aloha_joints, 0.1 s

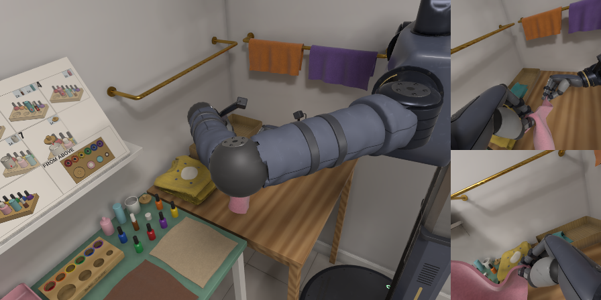R joints -2 17 -41 115 -36 -42 116, 490 -14 214, 55 70 -46, 82 -56 13, 0, tips 15 40 124, 22 51 126, 4 46 125, -13 47 122, -28 49 109. L joints 91 54 -103 103 121 -39 -17, 497 114 318, -24 -29 -93, -59 80 -10, 0, tips 17 -40 124, 23 -52 126, 6 -47 125, -13 -47 122, -27 -48 109. Torso joints 850. Base. Camera 95 819 858, 43 -70 -58, -88 -47 -8
[1.593, 0.936, -1.806, 1.795, 2.114, -0.680, -0.297, 0.00, 0.017, -0.040, 0.124, 0.023, -0.052, 0.126, 0.006, -0.047, 0.125, -0.013, -0.047, 0.122, -0.027, -0.048, 0.109, -0.034, 0.305, -0.707, 2.015, -0.623, -0.739, 2.021, 0.00, 0.015, 0.040, 0.124, 0.022, 0.051, 0.126, 0.004, 0.046, 0.125, -0.013, 0.047, 0.122, -0.028, 0.049, 0.109, 0.850, 0.000, 0.000, 0.000]

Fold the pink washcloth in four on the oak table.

[1.602, 0.951, -1.827, 1.822, 2.072, -0.626, -0.235, 0.00, 0.021, -0.079, 0.100, 0.017, -0.025, 0.112, 0.005, -0.037, 0.118, -0.013, -0.047, 0.122, -0.028, -0.049, 0.109, -0.024, 0.316, -0.709, 2.037, -0.600, -0.770, 1.997, 0.00, 0.021, 0.082, 0.099, 0.018, 0.025, 0.112, 0.006, 0.035, 0.118, -0.013, 0.047, 0.122, -0.028, 0.049, 0.109, 0.850, 0.000, 0.000, 0.000]
